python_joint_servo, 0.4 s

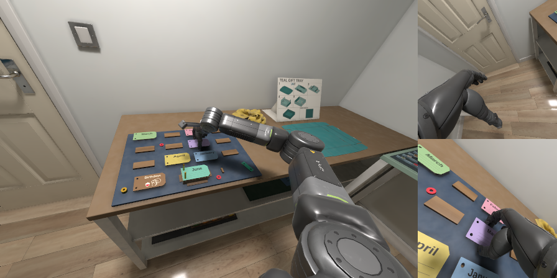R joints 83 63 -73 100 51 -72 60, 583 -371 25, 2 0 -100, 94 -35 1, 53, tips 16 14 124, 23 82 126, 6 82 125, -10 40 63, -21 39 57. L joints 134 85 -79 105 92 -98 20, 405 449 289, 0 0 -100, -100 0 0, 96, tips 15 12 123, 21 -106 124, 4 -106 125, -13 -107 122, -28 -104 102. Torso joints 176. Base. Head -38 30. Camera 152 -55 470, 59 -53 -61, -60 -79 11
right.servo_j([1.452, 1.106, -1.277, 1.745, 0.890, -1.259, 1.049])
right.gripper.move(0.053)
right.move_thumb(0.016, 0.014, 0.124)
right.move_index(0.023, 0.082, 0.126)
right.move_middle(0.006, 0.082, 0.125)
right.move_ring(-0.010, 0.040, 0.063)
right.move_little(-0.021, 0.039, 0.057)
left.servo_j([2.342, 1.487, -1.376, 1.835, 1.607, -1.715, 0.351])
left.gripper.move(0.096)
left.move_thumb(0.015, 0.012, 0.123)
left.move_index(0.021, -0.106, 0.124)
left.move_middle(0.004, -0.106, 0.125)
left.move_ring(-0.013, -0.107, 0.122)
left.move_little(-0.028, -0.104, 0.102)
torso.move(0.176)
base.move(0.000, 0.000, 0.000)
head.move(-0.658, 0.527)

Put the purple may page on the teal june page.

right.servo_j([1.495, 1.110, -1.249, 1.765, 0.926, -1.320, 1.028])
right.gripper.move(0.038)
right.move_thumb(0.016, 0.030, 0.122)
right.move_index(0.023, 0.071, 0.125)
right.move_middle(0.007, 0.071, 0.124)
right.move_ring(-0.010, 0.040, 0.059)
right.move_little(-0.021, 0.040, 0.055)
